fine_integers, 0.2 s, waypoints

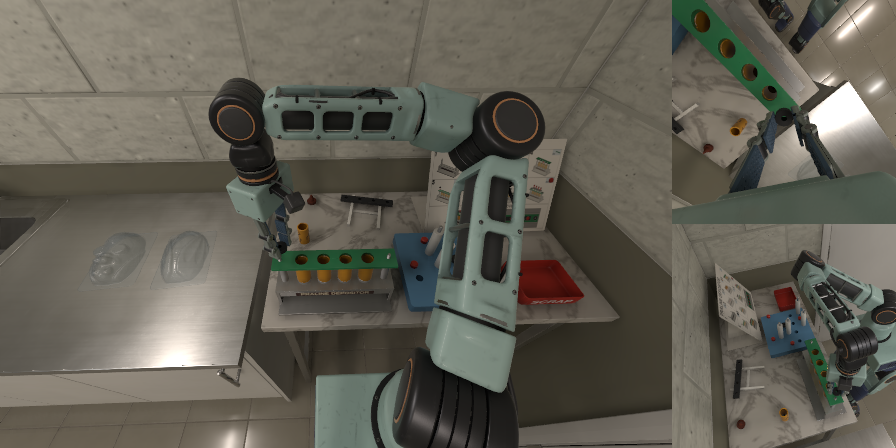R 331 244 228, 0 -1 -100, -89 46 0, 28. Base. Camera -1 133 647, 68 -2 -74, -3 -100 0
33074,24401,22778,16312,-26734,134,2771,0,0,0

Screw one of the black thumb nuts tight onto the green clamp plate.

33207,25335,21391,16944,-26460,-70,2014,2,-1,0
